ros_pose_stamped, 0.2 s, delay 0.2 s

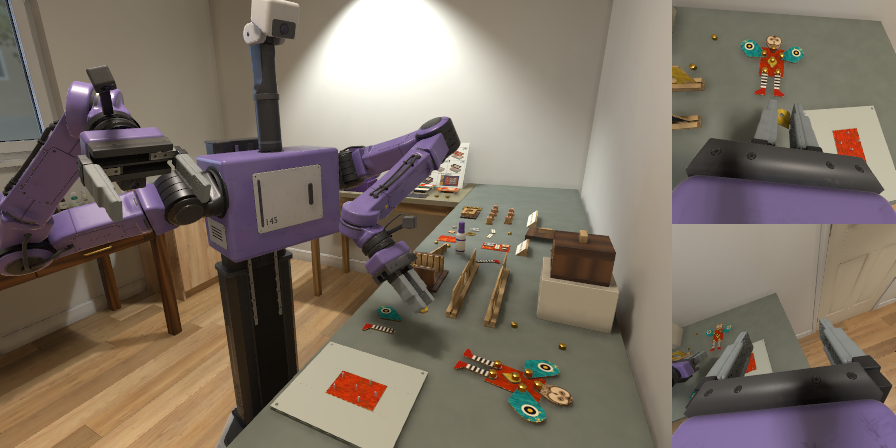R 430 -371 383, 87 11 -48, 13 -99 -1, 94. L 512 40 116, 74 9 -67, 12 -99 0, 21. Base. Camera 897 -481 472, -74 60 -29, 64 77 -4
right_pose: {position: {x: 0.4304, y: -0.3710, z: 0.3831}, orientation: {x: -0.860, y: -0.053, z: -0.507, w: 0.035}}
right_gripper: {position: 0.0940}
left_pose: {position: {x: 0.5116, y: 0.0404, z: 0.1156}, orientation: {x: -0.912, y: -0.055, z: -0.406, w: 0.025}}
left_gripper: {position: 0.0210}
base: {forward: 0.0000, left: 0.0000, turn_left: 0.000}

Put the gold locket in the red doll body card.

right_pose: {position: {x: 0.4304, y: -0.3709, z: 0.3831}, orientation: {x: -0.860, y: -0.053, z: -0.507, w: 0.035}}
left_pose: {position: {x: 0.5062, y: -0.0771, z: 0.0846}, orientation: {x: -0.911, y: 0.063, z: -0.406, w: -0.034}}
left_gripper: {position: 0.0161}
base: {forward: -0.0001, left: 0.0000, turn_left: 0.000}
